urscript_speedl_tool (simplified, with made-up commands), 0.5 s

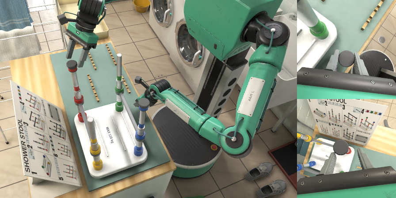R -214 672 701, -32 87 -38, -76 1 65, 54. L 39 994 771, -39 86 33, 64 0 77, 36. Base. Camera 1906, 7 78 62, 100 -8 0

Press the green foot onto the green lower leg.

right: speedl(in_tool([-0.171, 0.022, -0.015, 0.13, 0.01, -0.24]), a=5)
right: rq_move(129)
left: speedl(in_tool([0.080, -0.070, -0.202, 0.30, 0.00, -0.50]), a=5)
left: rq_move(194)
set_base([0.000, 0.000, 0.000])
